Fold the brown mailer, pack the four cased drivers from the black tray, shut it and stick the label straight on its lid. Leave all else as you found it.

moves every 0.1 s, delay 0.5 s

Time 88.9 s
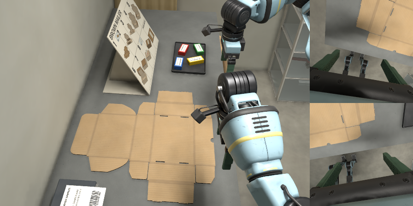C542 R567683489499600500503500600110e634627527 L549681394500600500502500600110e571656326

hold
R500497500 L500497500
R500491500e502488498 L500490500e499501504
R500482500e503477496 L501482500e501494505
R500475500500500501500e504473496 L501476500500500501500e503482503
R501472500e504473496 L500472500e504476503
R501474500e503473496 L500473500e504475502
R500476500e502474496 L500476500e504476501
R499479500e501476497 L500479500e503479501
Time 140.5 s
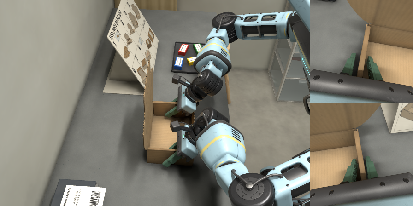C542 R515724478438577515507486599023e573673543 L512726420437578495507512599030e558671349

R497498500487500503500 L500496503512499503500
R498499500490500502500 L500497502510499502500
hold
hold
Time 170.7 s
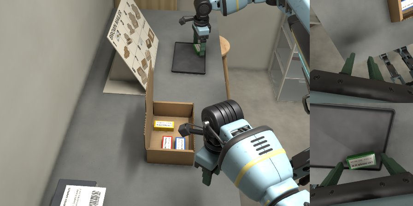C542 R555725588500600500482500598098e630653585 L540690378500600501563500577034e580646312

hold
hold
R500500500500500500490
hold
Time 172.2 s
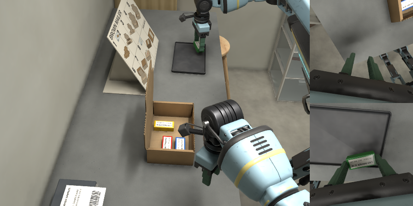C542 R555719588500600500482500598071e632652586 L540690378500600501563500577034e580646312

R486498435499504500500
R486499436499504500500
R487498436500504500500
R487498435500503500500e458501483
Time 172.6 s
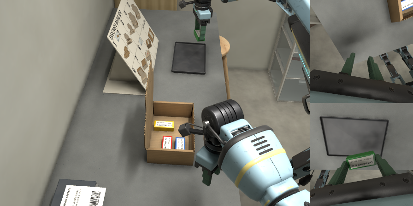C542 R553700577500600500484500599071e630650585 L540690378500600501563500577034e580646312

R486498436499503500500e456500479
R486498436499504500500e455501475
R487499436500504500500e455502471
R486497436500504500500e455501466
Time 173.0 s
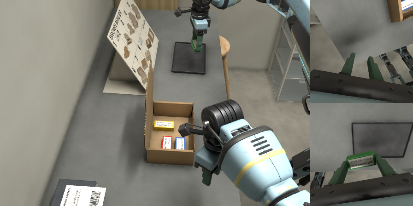C542 R547697550500600501490499599071e616650582 L540690378500600501563500577034e580646312

R486497436500504500500e457500462
R487498436500503501500e460500459
R486498436499503501500e462499454
R486499437499504500500e466500452
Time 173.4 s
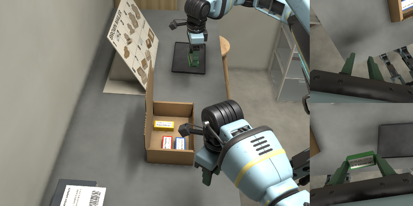C542 R541697522500600500495500600071e597651574 L540690378500600500563500577034e580646312

R486503437500504500500e469500448
R488511441500503501500
R491530456500502501500
R494548473
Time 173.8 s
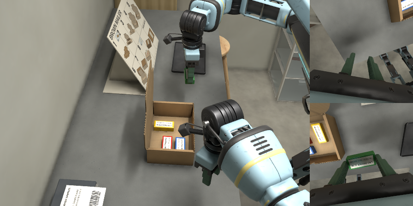C542 R535696494500600501501499600071e578651557 L540690378500600501563500577034e580646312

R498556489
R500552498e503524498
R500540502
R500527502
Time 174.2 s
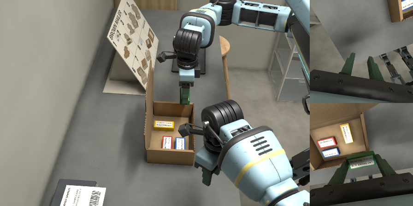C542 R530697467501600501506499600071e565652535 L540690378500600501563500577034e580646312

R500514501
hold
R500503500
hold
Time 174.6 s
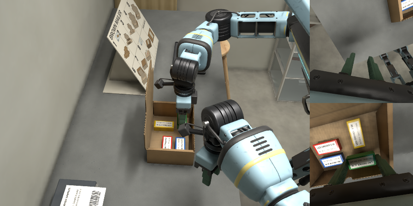C542 R528719460501600501507499600071e563662528 L540690378500600501563500577034e580646312

hold
R500503500500500500514
R500503500500500500510
R500502501
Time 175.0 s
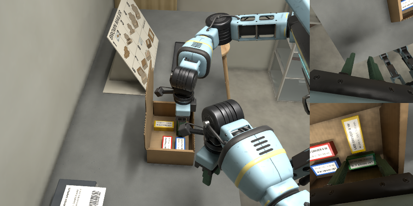C542 R528725460500600500507500600071e564666528 L540690378500600501563500577034e580646312

hold
R500491500
R500475500
R499457500
R499444500e496470501
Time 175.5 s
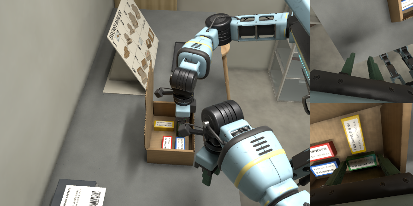C542 R528726460501600500507500600081e564666528 L540690378500600501563499577034e580646312

R499443500e496468499
R500451499
R500468499
R500485500
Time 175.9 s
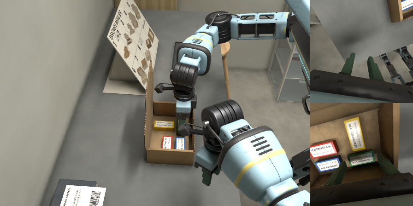C542 R528716460500600500507500600081e563662529 L540690378500600501563499577034e580646312

hold
hold
hold
B496498504
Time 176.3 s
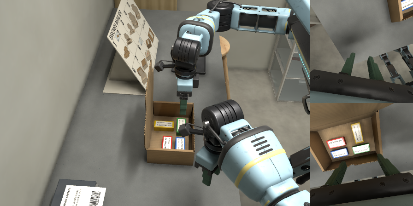C542 R528696460500600500507500600081e562651528 L540690378500600501563500577034e580646312

B487492513
B478485524
B475483527
B481487519
hold
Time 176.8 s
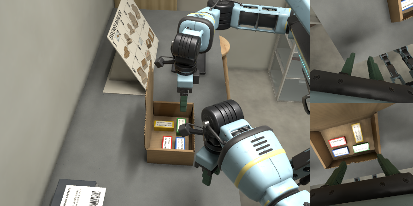C542 R528695460500600500507500600081e562650528 L540690378500600501563499577034e580646312

hold
hold
hold
hold
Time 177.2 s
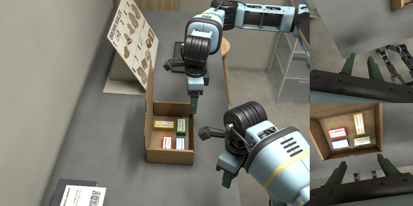C542 R537694457500600500500500600081e565650527 L555689376500600500558500581034e596646313

hold
hold
R492499510498494502500 L486500506505506502500
R485496523495488505500 L472498514510512504494
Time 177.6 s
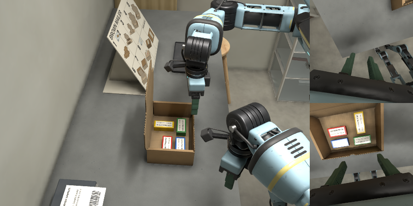C542 R536695457501600500500500600081e566650528 L554690375500600501558499582034e599646313

R478494535492483507500 L459497521514518506500
R473493541490479509460 L450497525517523508500
R470491542489475510460 L445497528520526510500
R469491540490473510460 L443496529521526510500e478512521
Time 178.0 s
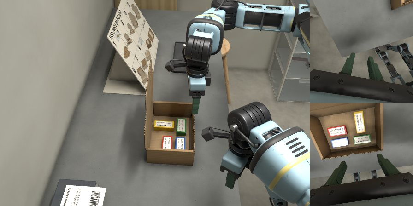C542 R536695457500600500499500600081e566650528 L554690376500600501559499581034e599646313

R472491533490472510471 L444495528521525510500e473509527
R475492527490472510500 L446495526520525510500
R478493522491474509500 L453496523518522509500
R479492519492477509500e505501507 L459495520515518508500
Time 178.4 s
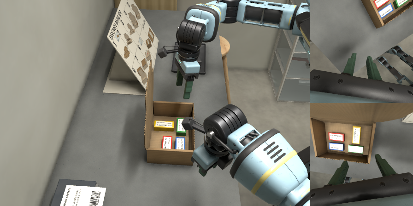C542 R526692472490599486471510595064e571652542 L536689385494597524580490559028e594649317

R481494516492478508500 L464496517513516507500
R484494512490477510500 L470496515511514506500
R487496508487476511500 L475498513510512504500
R489496506486476512500 L485498508506508503500
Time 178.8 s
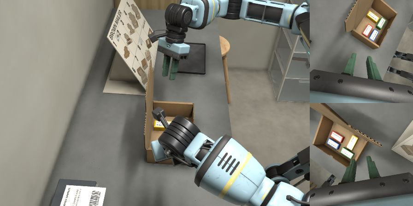C542 R515688486486593467434516573028e578655554 L513687397497584554597489522028e582654329

R489496505486477512500 L495499504
R491497503489480510500
R494498502492485508500 L500500499
R496499501495491505500
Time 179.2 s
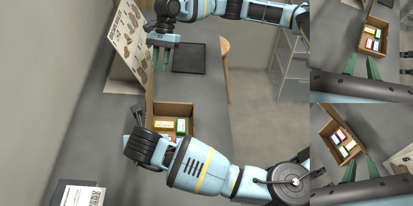C542 R507685492488585449411514544028e580656556 L498685403505573568600496497028e572656347

hold
hold
hold
hold
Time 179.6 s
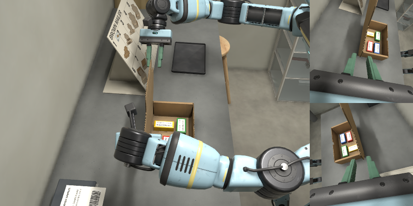C542 R503684494495573432401504512028e579661554 L496685405507571570600498492028e568655356

hold
L499499500
hold
hold
hold
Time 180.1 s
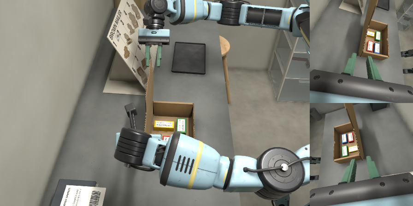C542 R502684495496571429400502507028e578662552 L496685405507571570600498493028e568655355

R500508492 L501509509
R500516484 L503518518
R500520481 L503521520
R499516484 L501516516
R500510490 L501509510
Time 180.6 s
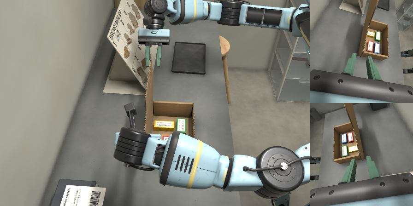C542 R502684495496571429400502507028e578662552 L496685405507571570600498493028e568654356

R500503496500500500472 L501503504500500500472
hold
hold
hold
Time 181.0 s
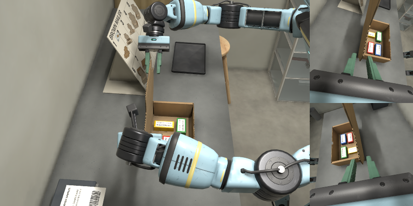C542 R502689489496571429400502507028e577665550 L497691411507571570600498493028e568658357

hold
hold
R500500500500502500500e502497504 L500500500500499500500
R503500500500508500500 L503500500500492500500
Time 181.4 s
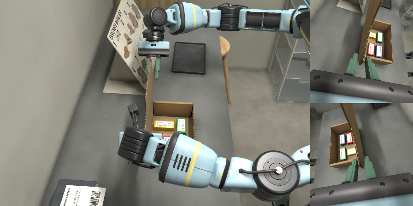C542 R502691487496571429400502507011e577666549 L497693413507571570600498493013e568660357

R505500499500516500500 L506500501500484500500e515508463
R508500497501522501500 L509500501500478500500
R510501496501526500500 L510501502500474499500
R510501495501528500500 L511501503500471499500
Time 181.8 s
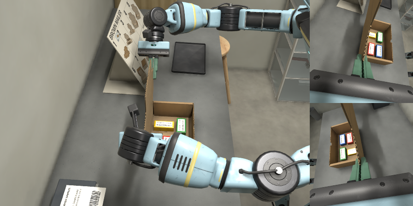C542 R502691487496571429400502507002e577666549 L497693413506571570600498493002e568660357

R510501494501529499500 L511501505500471499500
R509501493501528499500e508500508 L510501506499472498500
R508501491501527499500e502510498 L509502507499473498500
R506501490501527499500e496516490 L509502507499473498500e502506499
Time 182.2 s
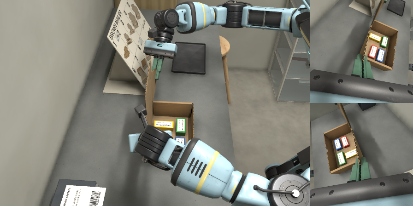C542 R505691486478571433406501533002e583667557 L499693413488571569598499519002e574662345

R506501490501527499500e490514485 L508502508499472498500e498520508
R505501488501530500500e484510478 L507502510500469498500e493526519
R504502487501533500500e478508470 L506503511500467499500e487520527
R503502487501534501500 L506503512500466500500
